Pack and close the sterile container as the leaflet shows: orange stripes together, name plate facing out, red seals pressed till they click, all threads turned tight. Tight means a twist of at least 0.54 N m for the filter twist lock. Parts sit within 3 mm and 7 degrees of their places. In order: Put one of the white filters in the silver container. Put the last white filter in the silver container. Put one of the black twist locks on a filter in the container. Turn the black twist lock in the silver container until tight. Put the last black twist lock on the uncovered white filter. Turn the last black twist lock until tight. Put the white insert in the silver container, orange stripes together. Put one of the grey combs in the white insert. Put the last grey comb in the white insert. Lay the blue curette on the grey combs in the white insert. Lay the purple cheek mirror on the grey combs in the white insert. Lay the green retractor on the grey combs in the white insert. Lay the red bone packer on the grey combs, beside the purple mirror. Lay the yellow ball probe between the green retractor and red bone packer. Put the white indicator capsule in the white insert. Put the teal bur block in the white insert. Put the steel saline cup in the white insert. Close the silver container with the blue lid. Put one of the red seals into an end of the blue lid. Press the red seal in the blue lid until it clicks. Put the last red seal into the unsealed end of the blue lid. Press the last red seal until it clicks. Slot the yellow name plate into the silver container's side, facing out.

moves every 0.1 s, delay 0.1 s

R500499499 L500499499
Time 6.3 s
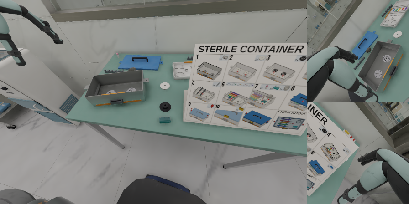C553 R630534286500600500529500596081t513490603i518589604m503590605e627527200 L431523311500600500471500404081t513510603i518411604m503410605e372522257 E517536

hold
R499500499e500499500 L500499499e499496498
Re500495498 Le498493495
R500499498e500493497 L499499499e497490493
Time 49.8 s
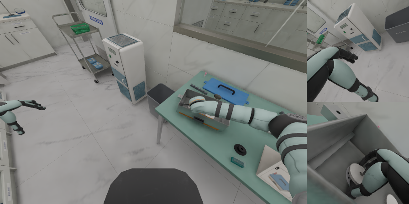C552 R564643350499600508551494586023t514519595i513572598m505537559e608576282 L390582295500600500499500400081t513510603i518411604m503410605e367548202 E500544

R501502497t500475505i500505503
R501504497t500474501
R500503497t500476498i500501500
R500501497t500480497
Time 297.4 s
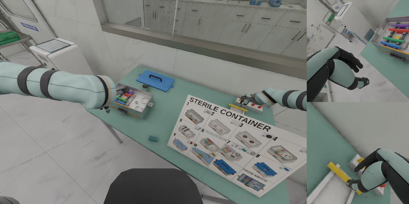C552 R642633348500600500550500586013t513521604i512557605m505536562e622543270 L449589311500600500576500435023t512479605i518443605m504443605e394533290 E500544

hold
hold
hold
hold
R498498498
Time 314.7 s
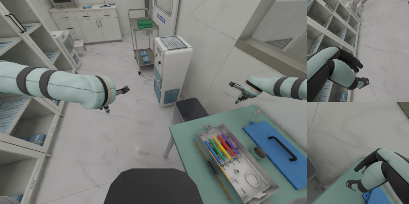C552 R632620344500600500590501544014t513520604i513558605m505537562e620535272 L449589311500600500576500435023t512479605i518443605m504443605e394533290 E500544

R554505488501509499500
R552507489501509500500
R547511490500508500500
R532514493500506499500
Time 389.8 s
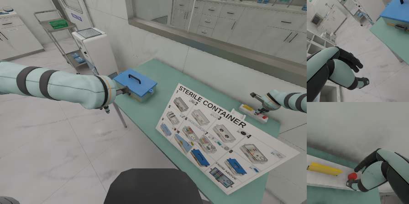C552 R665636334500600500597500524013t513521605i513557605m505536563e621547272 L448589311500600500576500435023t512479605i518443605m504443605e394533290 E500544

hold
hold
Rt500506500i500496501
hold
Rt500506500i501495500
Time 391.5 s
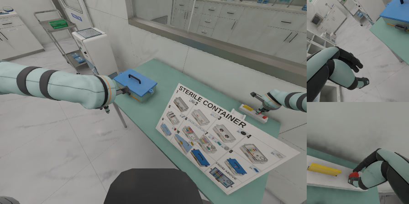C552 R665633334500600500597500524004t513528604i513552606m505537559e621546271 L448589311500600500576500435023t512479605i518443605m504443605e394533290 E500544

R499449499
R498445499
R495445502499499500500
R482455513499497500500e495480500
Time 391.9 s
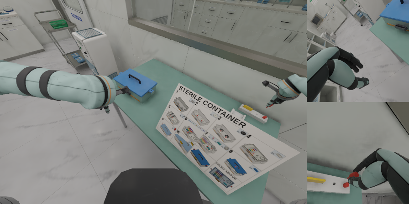C552 R664612335500600500597500525004t513528604i513552606m505537559e624534265 L448589311500600500576500435023t512479605i518443605m504443605e394533290 E500544

R469467524500495500500
R460480530500494500500
R455490531500493500500
R453495530500492500500
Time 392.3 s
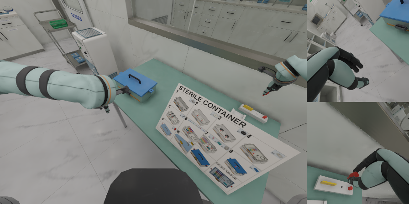C552 R651600346500600500595500532004t513528604i513552606m505537559e621527267 L448588311500600500576500435023t512479605i518443605m504443605e394533290 E500544

R452497528500492500500
R451498527500492500500
R451498526500492500500
R450498524501492500500
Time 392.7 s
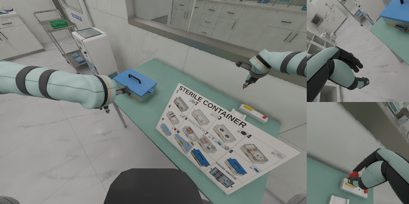C552 R629599359500600499590500544004t513528604i513552606m505537559e613527277 L449588311500600500576500435023t512479605i518443605m504443605e394533290 E500544

R449499522501492500500
R448499520500492500500
R447498519500492501500t501503499m500500499
R447498517500491501500
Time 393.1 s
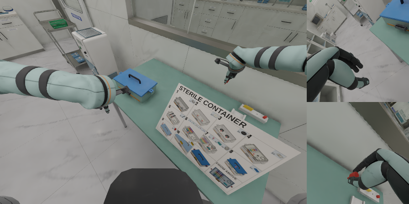C552 R607599369501600500584500554004t513528604i513552606m505537559e604527287 L449588311500600500576500435023t512479605i518443605m504443605e394533290 E500544

R447498515500491500500
R446498513501492500500
R446498510501492500500
R446498508500492500500
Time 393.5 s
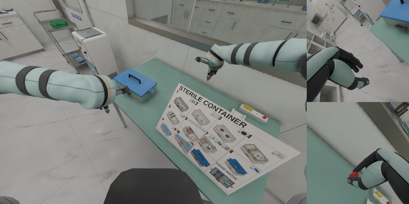C552 R583599376501600500576500565004t513527604i513551606m505537558e593528295 L449588311500600500576500435023t512479605i518443605m504443605e394533290 E500544

R445499507500492501500
R445499505500492501500
R445498502500492500500
R445498500500492500500
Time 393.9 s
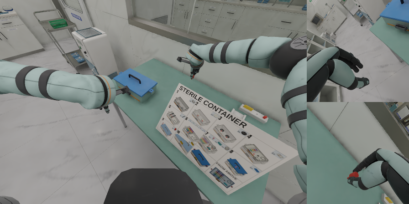C552 R559599380500600499568500574004t513527604i513551606m505537558e580529300 L449588311500600500576500435023t512479605i518443605m504443605e394533290 E500544

R444498499500491501500
R445498497501491501500
R446499495501492500500
R446499493500493500500
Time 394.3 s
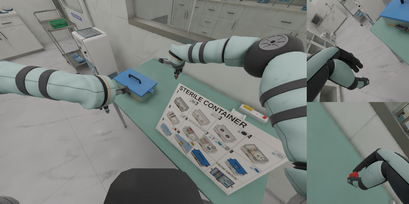C552 R534599379500600500557500582004t513527604i513551606m505537558e566530304 L449588311500600500576500435023t512479605i518443605m504443605e394532290 E500544

R446499492500492500500
R446502490500492501500
R448507488500493501500
R455516489501494500500
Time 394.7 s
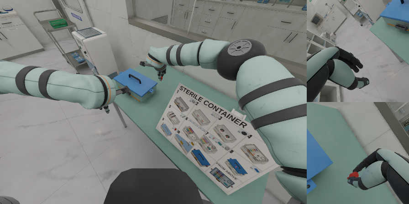C552 R510600376500600499548501588004t513527604i513551606m505537558e551532304 L449588311500600500576500435023t512479605i518443605m504443605e394533290 E500544

R464523490501495500500
R480524494500497501500
R495521497
R502511498
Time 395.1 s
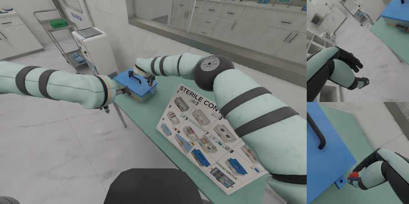C552 R496611374500600499542500591004t513527604i513551606m505537558e539541303 L449589311500600500576500435023t512479605i518443605m504443605e395533290 E500544

R502503498
hold
hold
hold
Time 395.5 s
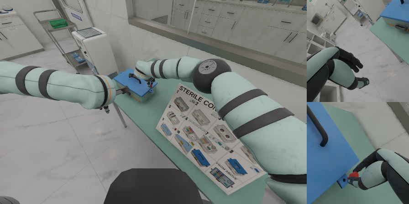C552 R496613373500600499542500591004t513527604i513551606m505537558e538543303 L449588311500600500576500435023t512479605i518443605m504443605e394533290 E500544

hold
R503498499
R504498499
hold
hold
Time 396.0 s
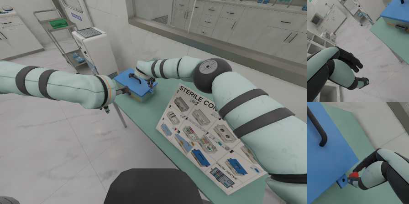C552 R497613373500600499542500591004t513527604i513551606m505537558e539543304 L449589311500600500576500435023t512479605i518443605m504443605e394533290 E500544

R500502497503499497500
R499507496506499495500
R500510497
R501511499
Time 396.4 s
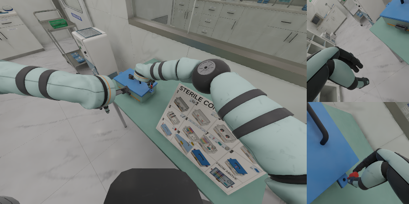C552 R497615373504600504541495591004t513527604i513551606m505537558e537543303 L449589311500600500576500435023t512479605i518443605m504443605e394533290 E500544

R502507499
R502503499
R501501499
R500500498
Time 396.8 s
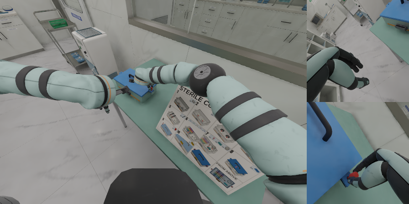C552 R497619373505600505541494591004t513527604i513551606m505537558e537546303 L449588311500600500576500435023t512479605i518443605m504443605e394533290 E500544

R501499498
R502500497
R502500498
R501500499
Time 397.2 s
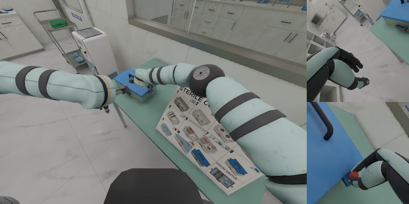C552 R497619373505600505541494591004t513527604i513551606m505537558e537546303 L449589311500600500576500435023t512479605i518443605m504443605e394533290 E500544

R501501499
R501501499
hold
hold
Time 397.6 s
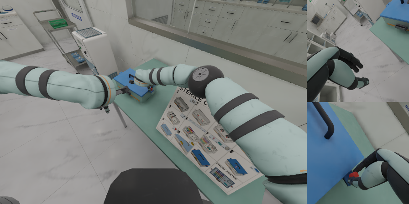C552 R497620373505600505541494591004t513527604i513551606m505537558e536547303 L449589311500600500576500435023t512479605i518443605m504443605e394533290 E500544

hold
Rt500502500i500498499
Rt500499500i500499500
Ri500501500
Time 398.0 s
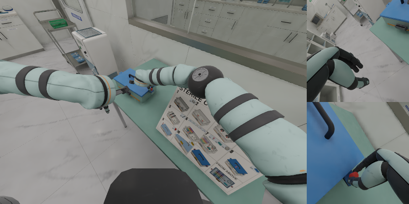C552 R497620373505600505541494591004t513527605i513551606m505537558e536547303 L449588311500600500576500435023t512479605i518443605m504443605e394533290 E500544

Rt500499500i500502500
Rt500498500i500503500
Rt500497500i500503500
Rt500496500i500504500m500500502
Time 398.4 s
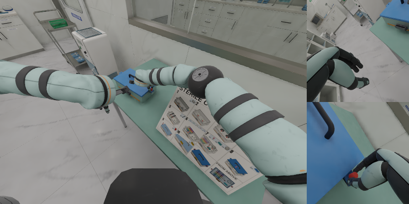C552 R497620373505600505541494591008t513525605i513554606m505537558e536547303 L449589311500600500576500435023t512479605i518443605m504443605e394533290 E500544

Rt500498500
Rt500499500
Rm500500502
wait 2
R501497499m500500501
R501495499
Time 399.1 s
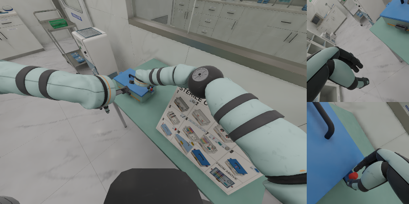C552 R497620373505600505541494591012t513522605i513557606m505537562e536547303 L449589311500600500576500435023t512479605i518443605m504443605e394533290 E500544

R501491498
R502488498
R502489499
hold
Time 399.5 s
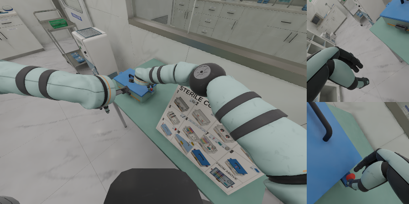C552 R497618373505600505541494591012t513522605i513557606m505536562e537545303 L449589311500600500576500435023t512479605i518443605m504443605e394533290 E500544

hold
hold
R502496502
R504494505
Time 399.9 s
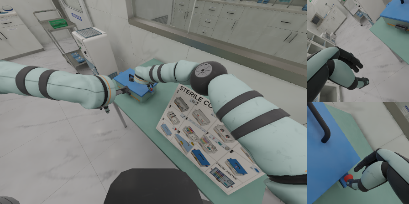C552 R497617373505600505541494591012t513522605i513557606m505536562e537544303 L449589311500600500576500435023t512479605i518443605m504443605e394533290 E500544

R505496507
R505500507
R504504503
R502505500
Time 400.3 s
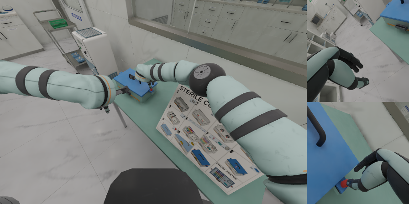C552 R498616377504600504541494591012t513522605i513557606m505536562e536546303 L449588311500600500576500435023t512479605i518443605m504443605e394533290 E500544

R501503499
R501504498i499499499
R501506499t500499500
R502507499
